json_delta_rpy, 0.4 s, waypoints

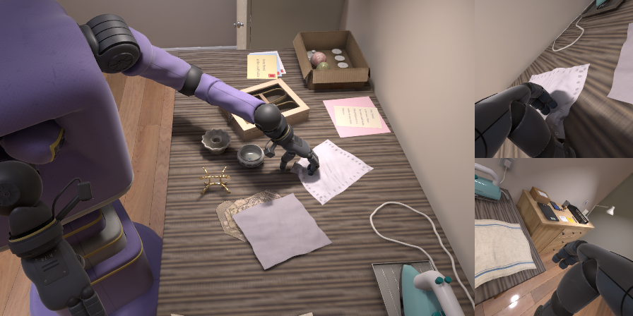R 552 15 284, 0 0 -100, 100 0 0, 83, tips 17 -11 104, 26 92 107, 7 92 107. L 349 616 16, -2 -2 -100, -57 -82 2, 63, tips 17 -2 106, 26 -81 106, 7 -81 106. Camera 867 75 841, -57 37 -73, 55 84 0

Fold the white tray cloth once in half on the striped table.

{"right": {"position": {"x": -0.1, "y": -0.2, "z": 0.0}, "rotation": {"roll": 0.1, "pitch": 0.0, "yaw": 0.0}}, "left": {"position": {"x": -0.4, "y": -1.0, "z": 0.4}, "rotation": {"roll": -0.4, "pitch": 0.3, "yaw": 0.0}, "grip": 0.70, "thumb": {"thumb_x": 0.1, "thumb_y": 0.3, "thumb_z": 0.0}, "index": {"index_x": 0.0, "index_y": 5.5, "index_z": 1.0}, "middle": {"middle_x": 0.0, "middle_y": 5.5, "middle_z": 1.0}}}
